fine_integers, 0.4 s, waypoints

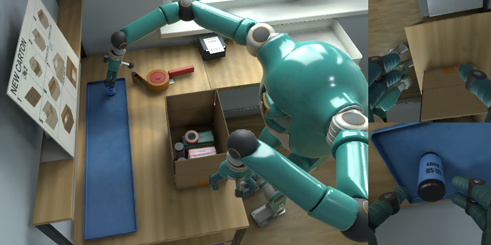R 625 -549 101, 32 -15 -93, 41 91 0, 55, tips 0 -36 145, 12 35 147, -12 35 147. L 450 208 274, 1 1 -100, 88 -47 0, 72, tips 0 46 146, 12 -44 146, -12 -44 147. Base. Camera 726 508 1144, -23 -54 -81, -91 42 -2
62538,-54866,10146,5779,27244,-1083,5457,0,-3637,14533,1151,3528,14677,-1152,3531,14682,44958,20824,27365,-26878,-16109,-216,7247,0,4558,14579,1151,-4387,14643,-1152,-4409,14675,0,0,0

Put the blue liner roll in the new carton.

63540,-55252,7597,6064,27132,-1171,5485,0,-3620,14507,1151,3516,14709,-1151,3523,14714,44926,20832,27383,-26881,-16111,-214,7260,0,4611,14501,1151,-4388,14649,-1151,-4403,14682,-8,16,-1
